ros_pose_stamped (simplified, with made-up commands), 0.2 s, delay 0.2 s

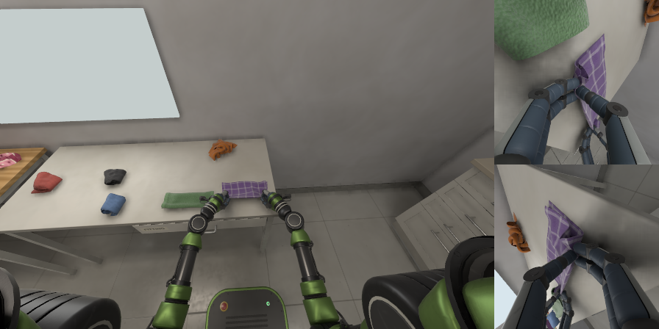R 558 -114 826, 63 32 -71, -63 -32 -70, 0, tips 0 -8 145, 12 4 146, -12 4 146. L 562 79 827, 62 -33 -71, 62 -35 70, 0, tips 0 7 146, 12 -5 147, -12 -4 147. Base. Head -3 49. Camera 110 -4 1600, 66 -3 -75, -5 -100 0
right_pose: {position: {x: 0.5579, y: -0.1138, z: 0.8263}, orientation: {x: -0.787, y: 0.485, z: -0.200, w: 0.324}}
right_gripper: {position: 0.0000}
right_thumb: {thumb_x: 0.0000, thumb_y: -0.0082, thumb_z: 0.1455}
right_index: {index_x: 0.0115, index_y: 0.0041, index_z: 0.1464}
right_middle: {middle_x: -0.0115, middle_y: 0.0038, middle_z: 0.1465}
left_pose: {position: {x: 0.5622, y: 0.0791, z: 0.8268}, orientation: {x: 0.796, y: 0.470, z: 0.196, w: 0.326}}
left_gripper: {position: 0.0000}
left_thumb: {thumb_x: 0.0000, thumb_y: 0.0070, thumb_z: 0.1459}
left_index: {index_x: 0.0115, index_y: -0.0047, index_z: 0.1471}
left_middle: {middle_x: -0.0115, middle_y: -0.0045, middle_z: 0.1469}
base: {forward: 0.0000, left: 0.0000, turn_left: 0.000}
head: {pan: -0.049, tilt: 0.849}

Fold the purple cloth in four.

right_pose: {position: {x: 0.5565, y: -0.1148, z: 0.8278}, orientation: {x: -0.792, y: 0.490, z: -0.190, w: 0.312}}
right_gripper: {position: 0.0122}
right_thumb: {thumb_x: 0.0000, thumb_y: -0.0183, thumb_z: 0.1453}
right_index: {index_x: 0.0115, index_y: 0.0167, index_z: 0.1464}
right_middle: {middle_x: -0.0115, middle_y: 0.0175, middle_z: 0.1464}
left_pose: {position: {x: 0.5606, y: 0.0797, z: 0.8289}, orientation: {x: 0.801, y: 0.475, z: 0.186, w: 0.314}}
left_gripper: {position: 0.0117}
left_thumb: {thumb_x: 0.0000, thumb_y: 0.0179, thumb_z: 0.1452}
left_index: {index_x: 0.0115, index_y: -0.0173, index_z: 0.1464}
left_middle: {middle_x: -0.0115, middle_y: -0.0172, middle_z: 0.1463}
base: {forward: -0.0001, left: 0.0001, turn_left: 0.000}
head: {pan: -0.051, tilt: 0.851}
